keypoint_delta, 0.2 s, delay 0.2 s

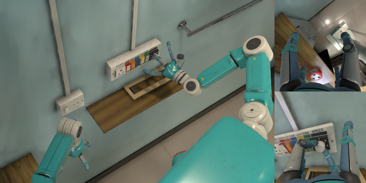R 144 1230 1061, -69 -1 72, 36 86 35, 19, tips 0 -16 122, 81 0 120, 0 16 122, -76 0 122. L -171 1321 627, 0 100 0, 68 0 73, 126, tips 0 73 123, 73 0 123, 0 -73 123, -73 0 123. Base. Camera 1431, 4 81 58, 100 -5 0

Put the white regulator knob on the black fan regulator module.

R499499500499497498503505501t500498500i501500500m500501500r500500500 L500500500
